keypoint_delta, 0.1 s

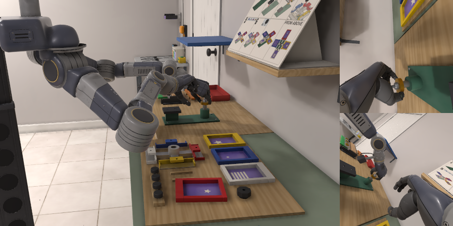R 75 334 1250, 51 76 40, 35 -61 71, 50, tips 15 14 124, 24 79 125, 6 80 125, -10 40 67, -21 39 59. L 158 430 1502, 39 76 52, -80 0 60, 22, tips 15 -20 125, 15 -68 126, 7 -45 63, -10 -43 55, -22 -42 50. Base. Camera 517, -1 31 95, 100 2 0

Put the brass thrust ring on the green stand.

R500500500499503497502497503t500499500i501500500m500500500r500500500l500500500 L500506500513500491488500510t501483496i502514497m500500500r500500500l500500500 B500500500
